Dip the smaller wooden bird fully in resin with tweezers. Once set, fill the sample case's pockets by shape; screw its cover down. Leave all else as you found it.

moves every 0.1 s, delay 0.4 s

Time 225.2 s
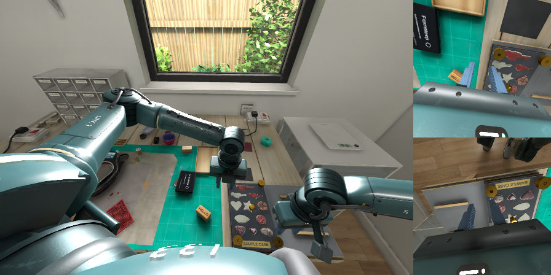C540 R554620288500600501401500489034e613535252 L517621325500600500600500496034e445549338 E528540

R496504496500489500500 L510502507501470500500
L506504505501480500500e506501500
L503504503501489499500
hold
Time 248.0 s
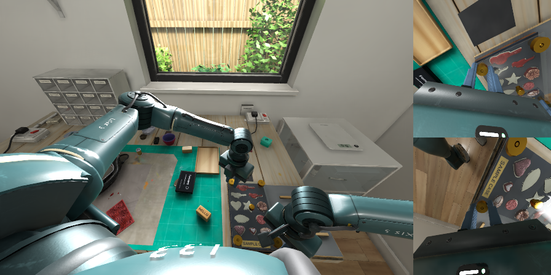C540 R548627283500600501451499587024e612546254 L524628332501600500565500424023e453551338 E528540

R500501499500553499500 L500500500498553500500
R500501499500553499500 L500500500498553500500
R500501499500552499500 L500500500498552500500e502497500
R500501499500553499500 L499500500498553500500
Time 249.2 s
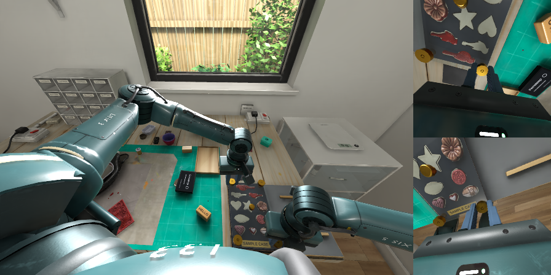C540 R548626283499600501596501471023e614558249 L524627332501600500400501509023e454547338 E528540

hold
hold
hold
hold
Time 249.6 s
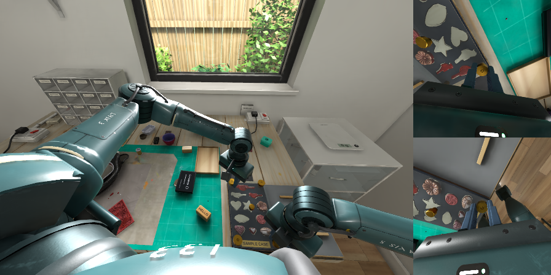C540 R548626283499600501555501416023e614563247 L524627332501600500430501572023e454546338 E528540

L500500500500502500500
L500500500500511500500
L500500500500523500500e502497500
L500500500500534500500
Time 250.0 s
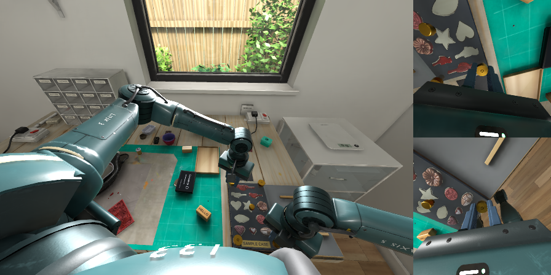C540 R549626283499600501570501429023e614561247 L525627332501600500417501556023e454547338 E528540

L500500500499538500500
R500500500500500500500 L500500500500495500500
hold
hold
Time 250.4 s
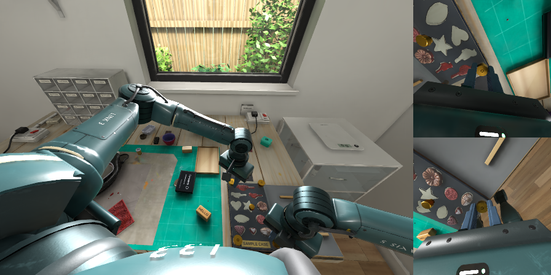C540 R549627283499600501570501429023e614562247 L525628332501600500432501574023e454547338 E528540

hold
hold
R500500500500504500500 L500500500500503500500
R500500500500508500500 L500500500500508500500
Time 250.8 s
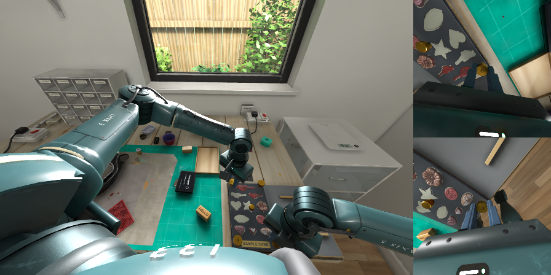C540 R549627283499600501570501429023e614561247 L525628332501600500435501576023e454547338 E528540

R500500500500513500500 L500500500500513500500e503497500
R500500500500517500500 L500500500500516500500
R500500500500518500500 L500500500500517500500
R501500500500517500500 L499500500500517500500
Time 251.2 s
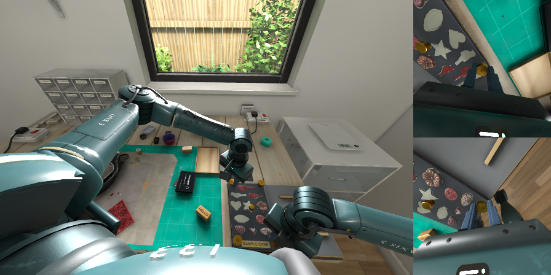C540 R548627283499600501568501427023e614562247 L525628332501600500437501578023e454547338 E528540

R501500500500515500500 L499500500500514501500
R501500500500512499500 L499500500500512501500
R501500500500508499500
L499500499500504500500
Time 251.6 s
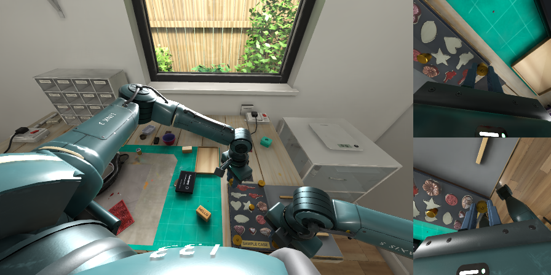C540 R548627283499600501551502414023e614563246 L525628332501600500455501589023e454547338 E528540

hold
hold
R500500500500502500526 L499500499500502501527
hold
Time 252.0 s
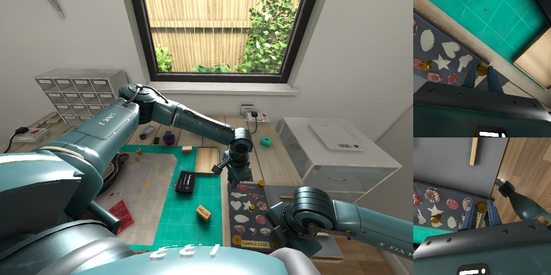C540 R548627283499600501540502408024e614564246 L525628332501600500466500594023e455547338 E528540

hold
hold
hold
hold
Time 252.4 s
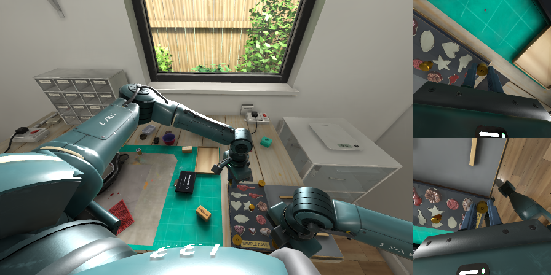C540 R549627283499600501539502408029e614564246 L525628332501600500467500594028e454547338 E528540

R500494500 L500494501
R500483500 L500483501
R502473499 L497473502
R507467497 L493467503
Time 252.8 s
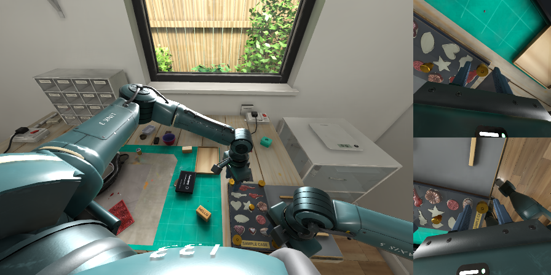C540 R549627283499600501538502408050e614564246 L525628332501600500468500595050e455547338 E528540

R517467492 L484467509e480479499
R531472484499500500500e521479469 L470472517
R539480479e525478455 L461480520
R541485478 L459485521499500500500
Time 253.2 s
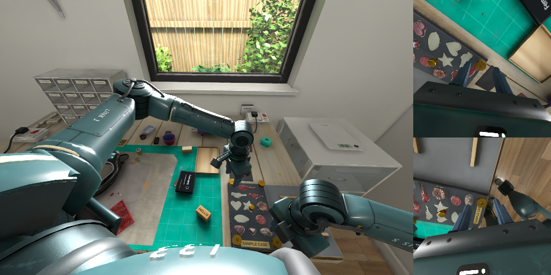C540 R549618283499600501538502408050e615561246 L524619333501600500468500595050e453543338 E528540

R536489480 L464490519
R525492486 L475491514
R515496492 L486495508
L495499504
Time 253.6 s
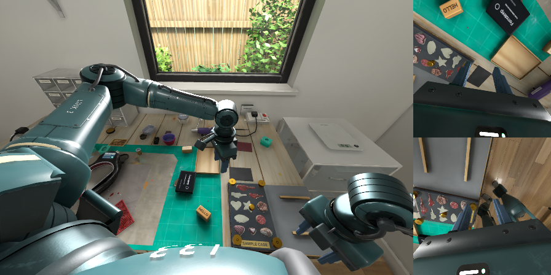C540 R563607276499600501538501408050e623552234 L510608340501600500468500595050e440535337 E528540

hold
R500500500
hold
hold
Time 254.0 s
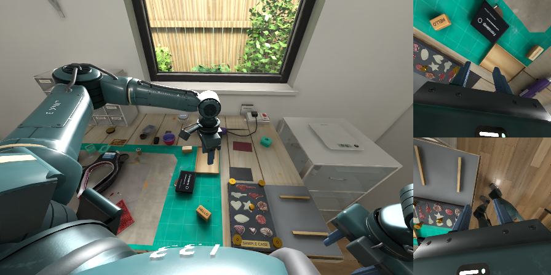C540 R573604270499600501538501408050e627549218 L501605346501600500468500595050e428534335 E528540

hold
hold
hold
hold
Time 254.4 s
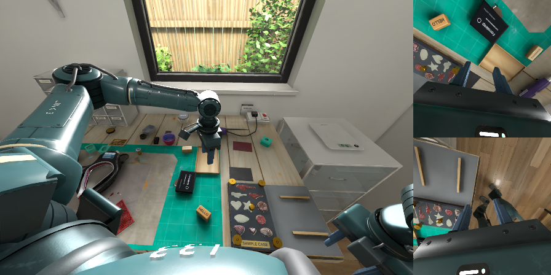C540 R573604270499600501538501408050e627549218 L501605346501600500468500595050e428534335 E528540

hold
hold
hold
hold
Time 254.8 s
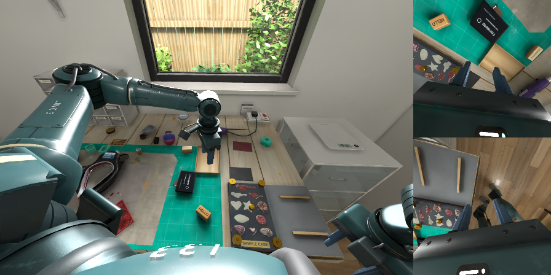C540 R573604270499600501538501408050e627549218 L501605346501600500468500595050e428534335 E528540

hold
hold
hold
hold
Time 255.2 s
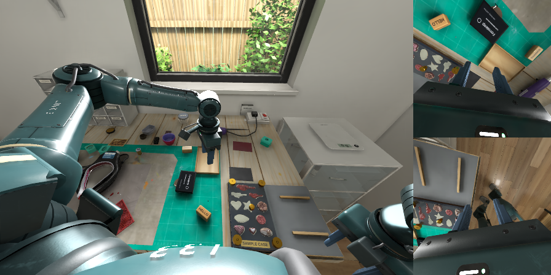C540 R572604270499600501538501408050e627549218 L501605346501600500468500595050e428534335 E528540

hold
hold
hold
hold
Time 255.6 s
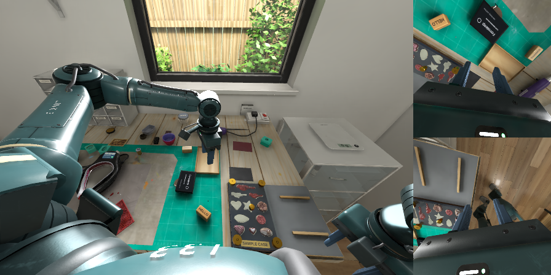C540 R572604270499600501538501408050e627549218 L501605346501600500468500595050e428534335 E528540

done
